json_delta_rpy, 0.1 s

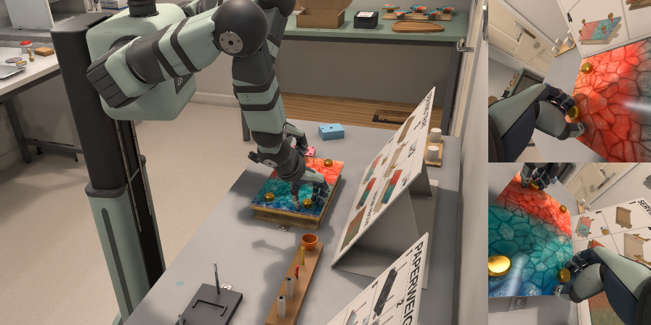R 431 -121 65, -1 -1 -100, 73 68 -1, 36, tips 12 15 104, 17 64 105, 3 64 105, -10 64 103. L 380 94 65, -2 0 -100, -73 -69 1, 36, tips 13 -15 104, 18 -64 105, 4 -63 105, -11 -64 102. Base. Camera 497 -1035 700, -19 85 -49, 98 18 -7

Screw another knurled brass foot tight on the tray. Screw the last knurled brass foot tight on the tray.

{"right": {"position": {"x": 1.0, "y": 0.0, "z": -0.2}, "rotation": {"roll": -0.1, "pitch": -0.1, "yaw": 11.0}, "grip": 0.45}, "left": {"rotation": {"roll": 0.2, "pitch": 0.0, "yaw": 11.0}}}
